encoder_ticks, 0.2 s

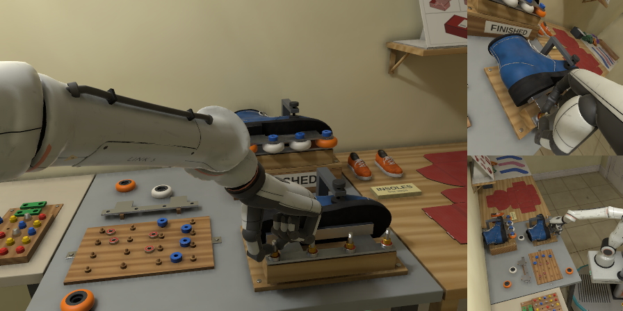R joints 19 -17 130 -35 40 29, 486 -180 75, 0 0 -100, 74 -67 1, 3, tips 24 48 155, 26 81 157, 9 64 89, -14 61 80, -31 60 72. Torso joints 318. Base. Camera -110 -239 516, 90 20 -38, 19 -98 -5
2262,1857,3523,1648,2507,2383,3,24,48,155,26,81,157,9,64,89,-14,61,80,-31,60,72,318,0,0,2048

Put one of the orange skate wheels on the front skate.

2262,1857,3523,1648,2507,2383,11,24,43,155,25,88,157,9,63,97,-14,60,86,-30,57,79,318,0,0,2048
